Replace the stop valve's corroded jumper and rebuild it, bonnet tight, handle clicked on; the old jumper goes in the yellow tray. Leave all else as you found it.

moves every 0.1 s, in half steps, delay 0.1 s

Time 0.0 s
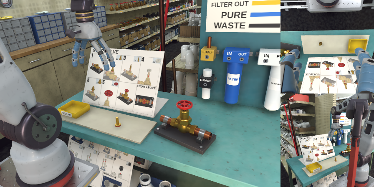C525 R452555440500600500412500548126t518426647i518574647m482574647r482426647e405472360

hold
R512502497500506500500t500504500i500496500m500496500r500504500
R530508492500516500500t500507500i500493500m500493500r500507500
R548512487500528500500t500510500i500490500m500490500r500510500
R560514484500534500500t500510500i500490500m500490500r500510500
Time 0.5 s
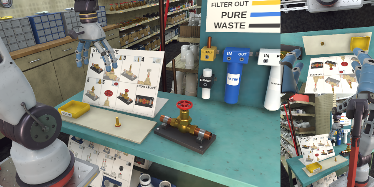C525 R458556439500600500418500557118t518433647i518567647m482567647r482433647e404471363

R568514481501538498500t500509500i500489500m500489500r500510500
R568516481501538498500t500507500i500489500m500489500r500511500
R568516481500538500500t500505500i500489500m500489500r500511500
R570516482498538499500t500505500i500489500m500489500r500511500
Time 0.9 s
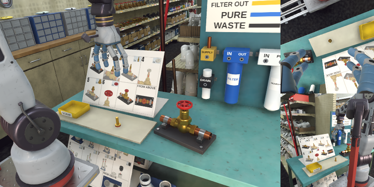C525 R471559435500600500435499576097t518443647i518555647m482555647r482444647e406471368

R570516482499538497500t500506500i500489500m500489500r500511500
R568516481501538498500t500507500i500489500m500489500r500511500
R568516481500538500500t500508500i500496500m500496500r500504500
R568514481498538499500t500509500i500496500m500496500r500504500
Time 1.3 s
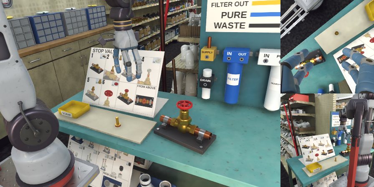C525 R486563430499600501459499591077t518450647i518543647m482543647r482457647e412470376

R570516482498538499500t500509500i500497500m500497500r500504500
R568516481501538498500t500498500r500502500
R568516481501538498500t500509499i500480497m500480497r500519497
R568514481499538497500t500501500i500499500m500499500r500501500
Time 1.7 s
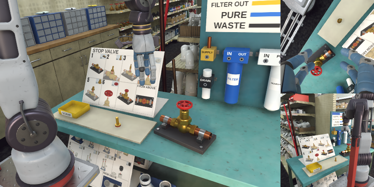C525 R501566426499600501487499599068t518456647i518539647m482539647r482460647e421470382

R570516482498538499500t500504500i500502500m500502500r500499500
R568516481500538500500t500501500i500508501m500508501
R568518481500538500500t500501500i500504500m500504500
R568518481498538499500
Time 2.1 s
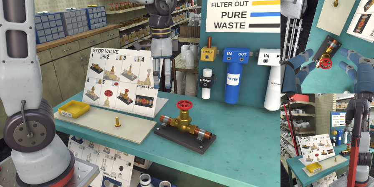C525 R516570422499600500515500599061t518461647i518537647m482537647r482463647e433471386

R568524483498536499500
R562530485501534498500
R547532489501526498500
R526528492501514498500
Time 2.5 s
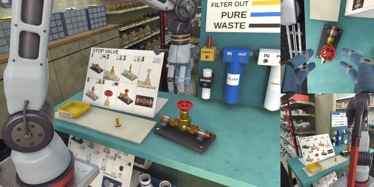C525 R530576418500600500542500591061t518461647i518538647m482538647r482462647e447475389

R511518496500506500500
R503508499
hold
hold
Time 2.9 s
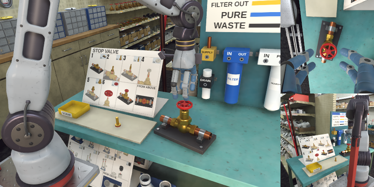C525 R532579417499600500545500590061t518461647i518538647m482538647r482462647e450476390

R500502500
R500512500
R501526503
R501538503
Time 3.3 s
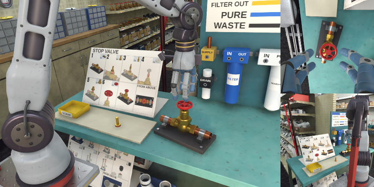C525 R532580417500600500544500590061t518461647i518538647m482538647r482462647e450476390

R503542504
R502536501
R500526500
R502520501
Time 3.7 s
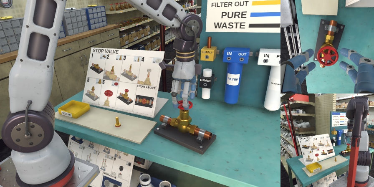C525 R532588418499600500544500590061t518461647i518538647m482538647r482462647e454478391

R502516501
hold
R500502500
hold
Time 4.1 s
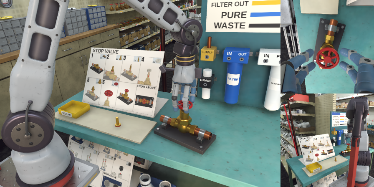C525 R532591418500600500544500590061t518461647i518538647m482538647r482462647e455478392

hold
R500502500t500502500i500498500m500498500r500502500
R502504501t500505500i500495500m500495500r500505500
Rt500509500i500491500m500491500r500509500
Rt500511500i500489500m500489500r500511500
Rt500505499i500494499m500494499r500506499
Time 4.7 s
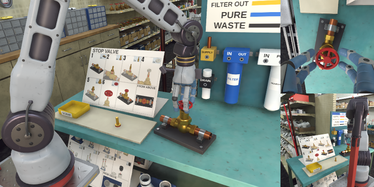C525 R532592418500600500544500590050t518468647i518533647m482533647r482467647e456479392

Rt500517495i500477493m500477493r500523493
Rt500529488i500460482m500460482r500540482
Rt500537482i500450472m500451472r500549472
Rt500535483m500452473r500548473
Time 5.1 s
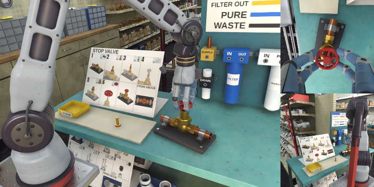C525 R532592418500600500544500590039t519473646i518528646m482527646r482473646e456479392

R500498500i500452473
R500490500
R500482500
R500474500
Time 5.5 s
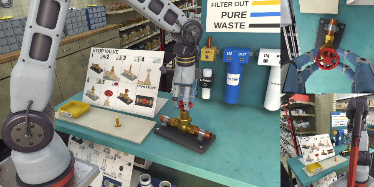C525 R532592418499600500544500590038t520474645i518528646m482527646r482474646e455479392

R500474500
R500476500
R500482500
R500490500
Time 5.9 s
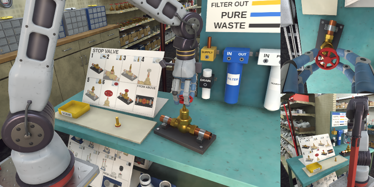C525 R532586418500600500544500590038t520474645i518528646m482527646r482474646e453477391

hold
hold
R507482499500504500500
R515466500500512500500
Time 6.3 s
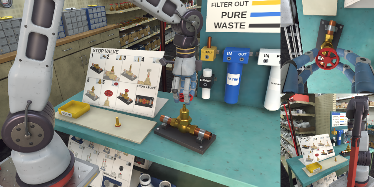C525 R533584418499600500545500589038t520474645i518528646m482527646r482474646e452477391

R529474500500522500500
R543496502500532500500
R552516502500536500500
R554526503500538500500
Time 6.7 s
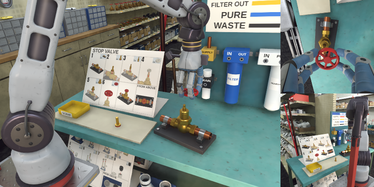C525 R540581418500600500561500580038t520474645i518528646m482527646r482474646e458480392

R553534500500538500500
R552536502500538500500
R552538502498538499500
R552538502499538497500
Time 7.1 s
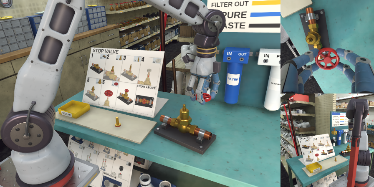C525 R551588418499600500581501559038t520474645i518528646m482527646r482474646e470486394

R550538501501538498500
R550538501500538500500t498533485i501451473m501453474r501547474
R552540502500538500500i501451473m501453474r501547474
R552544502501538498500i501452473m501453474r501547474
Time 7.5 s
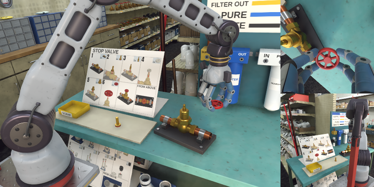C525 R562597418499600500594501534038t519474645i518528646m482527646r482474646e481494396

R552552502501538498500i501452472m501453473r501547473
R550562501500536500500i501452473m501453474r501547474
R543574502500530500500i501452473m501453474r501547474
R532578502501522498500i501452473m501453474r501547474
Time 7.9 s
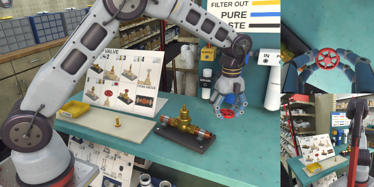C525 R572607419499600500600501510038t519474645i518528646m482527646r482474646e489502398

R520566500501512498500i501452473m501453474r501547474
R507548499i501452473m501453474r501547474
R502534501i501452473m501453474r501547474
R500524500i501452473m501453474r501547474
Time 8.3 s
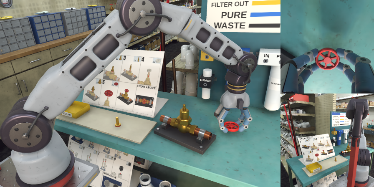C525 R577622419499600500600501499038t519474645i518528646m482527646r482474646e497511399

R500512500i501452473m502453474r502547474
Ri502452473m502453474r502547474
R500500500500502500500i502452473m502453474r502547474
Ri502452473m502453474r502547474
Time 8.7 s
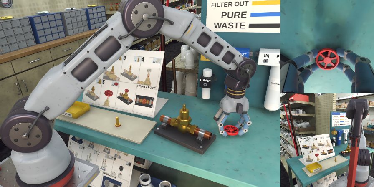C525 R577624419500600500600500499038t519474645i518528646m482527646r482474646e498512399

Ri502452472m502453473r502547473
Rt499526490i501461482m501462483r501537483
Rt500509497i501485496m501486496r501514496
Rt500499500i500500501m500500501r500500501
hold
Ri500501500m500501500r500500499
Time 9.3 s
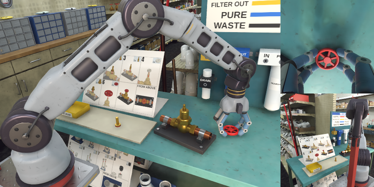C525 R577624419500600500600500498042t519472646i518529646m482529646r482472646e498512399

Rt500500499r500500499
Rt500498500i500502499m500502499r500498499
Rt500493500i500506499m500506499r500493500
Rt499491501i500508500m500508500r500491501
